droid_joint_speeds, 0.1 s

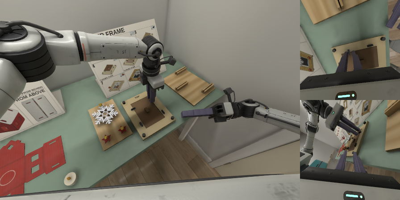R joints 38 68 -72 91 -14 61 -51, 393 -174 852, 6 99 -15, 36 -16 -92, 26. L joints 96 0 -109 67 -77 75 -2, 503 -34 840, 1 0 -100, -92 -40 -1, 18. Torso joints 323. Base. Head -4 52. Camera 145 -5 1285, 62 -4 -79, -7 -100 0

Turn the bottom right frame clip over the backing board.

[0.00, 0.00, 0.00, -0.01, 0.00, 0.00, 0.00, 0.80, 0.09, 0.35, 0.08, 0.82, -0.16, -0.03, -1.10, 0.86, 0.000, 0.000, 0.000, 0.00, 0.00, 0.00]
